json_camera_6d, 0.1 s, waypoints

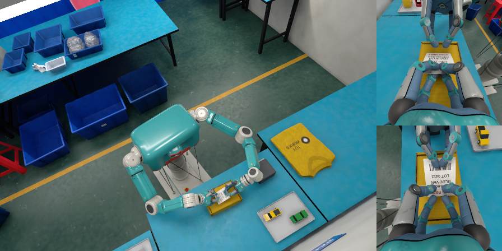R 164 434 1364, 74 12 66, -17 99 0, 19, tips 0 -16 123, 16 0 123, 0 16 123, -16 0 123. L 230 410 1373, -75 59 29, -65 -73 -20, 0, tips 0 7 121, 8 0 119, 0 -6 121, -6 0 121. Base. Camera 1522, -12 -53 -84
{"right": {"position": [0.164, 0.434, 1.364], "rotation": [0.650, 0.113, -0.752, -0.167, 0.986, 0.004], "gripper": 0.019, "thumb": [0.000, -0.016, 0.123], "index": [0.016, 0.000, 0.123], "middle": [0.000, 0.016, 0.123], "ring": [-0.016, 0.000, 0.123]}, "left": {"position": [0.230, 0.410, 1.373], "rotation": [-0.097, 0.339, -0.936, -0.649, -0.734, -0.199], "gripper": 0.000, "thumb": [0.000, 0.007, 0.121], "index": [0.008, 0.000, 0.119], "middle": [0.000, -0.006, 0.121], "ring": [-0.006, 0.000, 0.121]}, "base": [0.000, 0.000, 0.000]}

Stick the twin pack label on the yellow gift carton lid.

{"right": {"position": [0.181, 0.439, 1.385], "rotation": [0.649, 0.113, -0.752, -0.167, 0.986, 0.004], "gripper": 0.019, "thumb": [0.000, -0.016, 0.123], "index": [0.016, 0.000, 0.123], "middle": [0.000, 0.016, 0.123], "ring": [-0.016, 0.000, 0.123]}, "left": {"position": [0.236, 0.420, 1.392], "rotation": [-0.091, 0.342, -0.935, -0.654, -0.729, -0.204], "gripper": 0.000, "thumb": [-0.001, -0.001, 0.116], "index": [0.001, 0.002, 0.115], "middle": [0.000, 0.007, 0.113], "ring": [0.007, 0.000, 0.113]}, "base": [0.000, 0.000, -0.001]}
